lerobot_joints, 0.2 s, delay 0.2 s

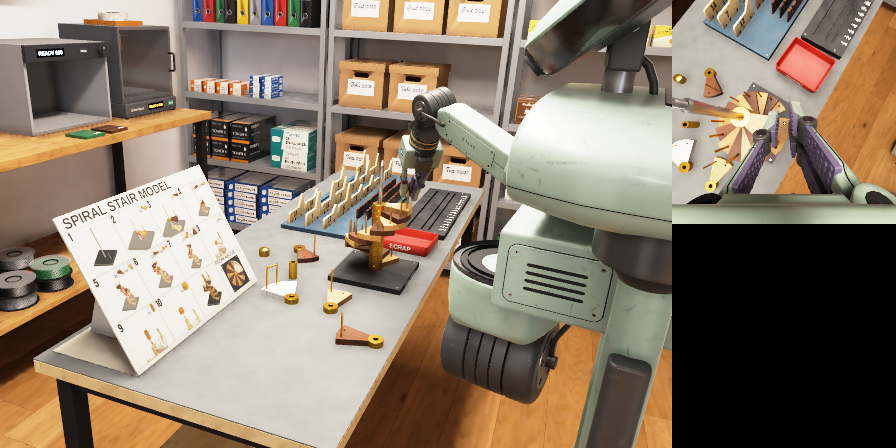R joints 97 99 -73 70 -101 82 26, 585 -628 220, 30 -40 -87, -80 -61 0, 12. Torso joints 607. Base. Camera 127 628 604, 43 -84 -34, -88 -47 4
{"j1.pos": 96.9, "j2.pos": 99.0, "j3.pos": -72.7, "j4.pos": 70.1, "j5.pos": -100.8, "j6.pos": 82.4, "j7.pos": 26.4, "grip.pos": 10, "t1.pos": 607.2, "forward.pos": 0.0, "left.pos": 0.0, "turn_left.pos": 0.0}

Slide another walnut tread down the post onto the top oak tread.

{"j1.pos": 98.7, "j2.pos": 102.0, "j3.pos": -70.9, "j4.pos": 74.5, "j5.pos": -99.2, "j6.pos": 85.8, "j7.pos": 31.4, "grip.pos": 15, "t1.pos": 607.2, "forward.pos": 0.0, "left.pos": -0.2, "turn_left.pos": 0.0}
